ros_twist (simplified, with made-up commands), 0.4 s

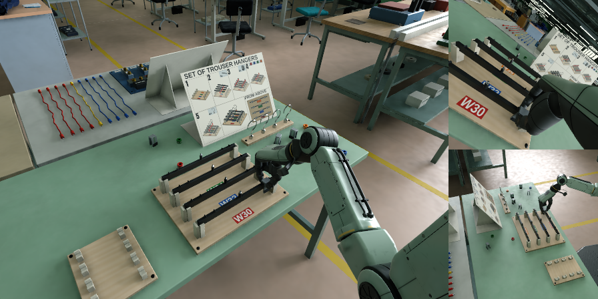R 541 137 81, 0 1 -100, 82 57 0, 3, tips 19 41 148, 21 73 150, 8 53 76, -14 51 68. Base. Camera -66 297 709, 77 -3 -63, -2 -100 2

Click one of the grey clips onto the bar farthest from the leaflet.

twist: {linear: {x: 0.001, y: 0.000, z: 0.004}, angular: {x: 0.00, y: 0.00, z: 0.00}}
gripper: {position: 0.006}
thumb: {thumb_x: -0.004, thumb_y: -0.039, thumb_z: 0.009}
index: {index_x: -0.005, index_y: 0.037, index_z: 0.010}
middle: {middle_x: 0.000, middle_y: 0.000, middle_z: 0.000}
ring: {ring_x: 0.000, ring_y: 0.000, ring_z: 0.000}
cmd_vel: {linear: {x: 0.000, y: 0.000}, angular: {z: 0.000}}
